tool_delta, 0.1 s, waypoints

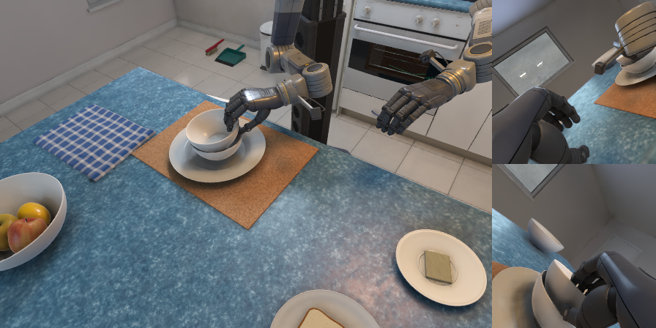R -65 518 631, -65 75 -10, -71 -65 -27, 20, tips 16 30 123, 21 67 125, 4 63 125, -12 62 121, -27 67 109. L 294 487 567, -53 82 -24, 74 58 34, 34, tips 15 -22 125, 21 -71 125, 4 -71 125, -13 -72 122, -28 -73 109. Camera 1517, -6 72 69, 100 8 0

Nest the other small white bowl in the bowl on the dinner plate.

R500500500499500500506t498494501i500499500m500502500r500504500l500501500 L499500500499500500501t500500500i500500500r500500500l500500500
